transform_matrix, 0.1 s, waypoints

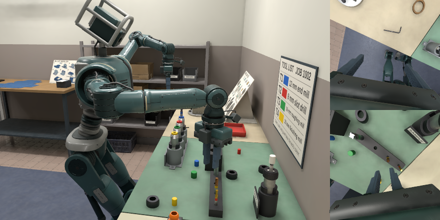R 448 -513 135, 0 0 -100, 62 -79 0, 25. L 341 239 231, 0 0 -100, 0 -100 0, 110. Base. Camera 286 -1251 512, 2 96 -27, 100 -3 0
right matrix: 0.788 0.616 0.001 0.448 0.616 -0.788 0.004 -0.513 0.003 -0.002 -1.000 0.135; gripper: 0.025
left matrix: 1.000 0.001 0.001 0.341 0.001 -1.000 0.000 0.239 0.001 0.000 -1.000 0.231; gripper: 0.110
base: 0.000 0.000 0.000

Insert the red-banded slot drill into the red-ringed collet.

right matrix: 0.788 0.616 -0.002 0.455 0.616 -0.788 -0.002 -0.567 -0.002 0.000 -1.000 0.109
left matrix: 1.000 0.001 0.001 0.341 0.001 -1.000 0.000 0.240 0.001 0.000 -1.000 0.230
base: 0.000 0.001 0.001
